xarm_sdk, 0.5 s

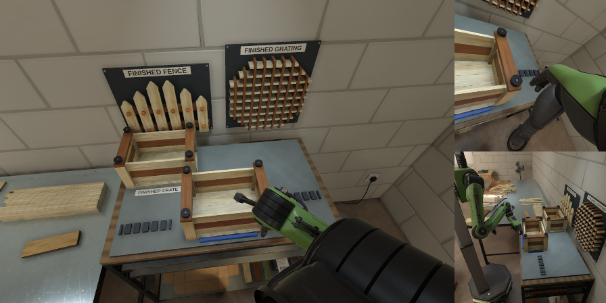R 274 -327 1079, -6 8 -100, 30 -95 -9, 96, tips 16 -9 124, 24 107 124, 6 101 126, -10 40 65. Base. Head -35 47. Camera 115 -46 1685, 56 -39 -73, -58 -82 0
arm.set_servo_cartesian([273.9, -327.1, 1079.4, -174.8, 1.7, 17.4])
arm.set_gripper_position(850)
arm.move_thumb(16.3, -9.1, 124.1)
arm.move_index(24.2, 106.6, 124.0)
arm.move_middle(5.9, 100.9, 125.6)
arm.move_ring(-10.1, 39.5, 65.2)
base.move(0.0, 0.0, 0.0)
head.move(-35.2, 46.9)

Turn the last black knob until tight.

arm.set_servo_cartesian([280.4, -333.3, 1077.0, -175.9, 2.2, 22.3])
arm.set_gripper_position(704)
arm.move_thumb(15.3, 0.5, 124.2)
arm.move_index(23.8, 92.4, 125.1)
arm.move_middle(6.2, 93.1, 125.2)
arm.move_ring(-10.1, 39.6, 65.5)
